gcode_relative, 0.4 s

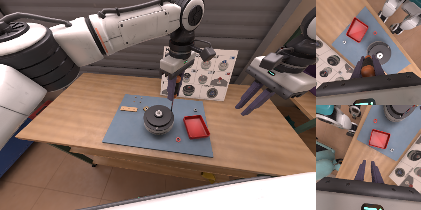R 342 -353 210, 0 1 -100, 100 7 0, 20. L 453 -120 208, 0 0 -100, -64 77 0, 29. Base. Head -8 49. Camera 147 -11 510, 65 -9 -75, -14 -99 0

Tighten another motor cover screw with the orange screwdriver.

T2 G91 G1 X-1.8 Y0.6 Z0.3 A-0.1 B-0.1 C50.5 S0.0
